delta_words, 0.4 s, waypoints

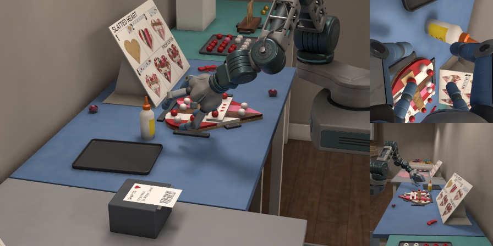R -17 686 1609, -60 65 48, -9 -64 76, 88, tips 0 -54 157, 53 0 157, 0 53 157, -53 0 157. Base. Camera 783, -1 41 91, 100 1 0

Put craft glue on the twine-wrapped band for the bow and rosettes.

R left 46 up 1 near 29 tipaway 10 cw 5 tipleft 29 open 1t500501500i500500500m500500500r500500500 B500500500
